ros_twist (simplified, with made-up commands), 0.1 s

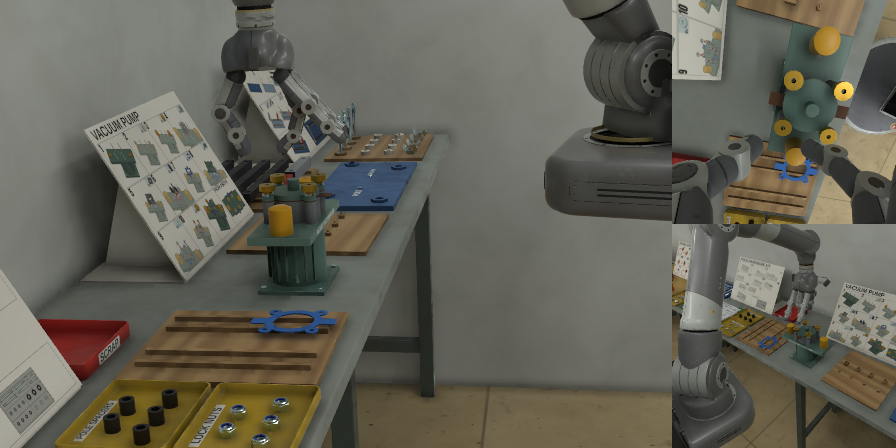R 591 201 244, 0 0 -100, -93 -37 0, 38, tips 0 -33 176, 30 120 161, 0 28 178, -30 120 161. Base. Camera -160 1557 541, 41 -87 -27, -91 -41 -6

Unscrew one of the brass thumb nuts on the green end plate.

twist: {linear: {x: 0.000, y: 0.006, z: -0.003}, angular: {x: 0.00, y: 0.00, z: -0.11}}
gripper: {position: 0.034}
thumb: {thumb_x: 0.000, thumb_y: 0.013, thumb_z: -0.008}
index: {index_x: 0.000, index_y: -0.002, index_z: 0.013}
middle: {middle_x: 0.000, middle_y: -0.038, middle_z: -0.011}
ring: {ring_x: 0.000, ring_y: -0.002, ring_z: 0.013}
cmd_vel: {linear: {x: 0.000, y: 0.000}, angular: {z: 0.00}}
